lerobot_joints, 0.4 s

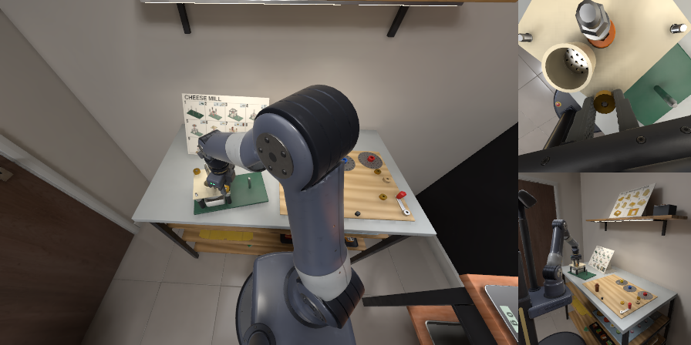R joints -43 31 91 0 59 151, 376 295 121, 0 0 -100, 95 -31 0, 27. Torso joints 521. Base. Camera 16 157 679, 62 2 -78, 3 -100 0
{"j1.pos": -42.9, "j2.pos": 30.6, "j3.pos": 90.6, "j4.pos": 0.1, "j5.pos": 58.7, "j6.pos": 151.0, "grip.pos": 25, "t1.pos": 520.6, "forward.pos": 0.0, "left.pos": 0.0, "turn_left.pos": 0.0}

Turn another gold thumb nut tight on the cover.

{"j1.pos": -42.8, "j2.pos": 30.5, "j3.pos": 90.9, "j4.pos": 0.1, "j5.pos": 58.5, "j6.pos": 166.7, "grip.pos": 16, "t1.pos": 520.6, "forward.pos": 0.0, "left.pos": 0.0, "turn_left.pos": 0.0}
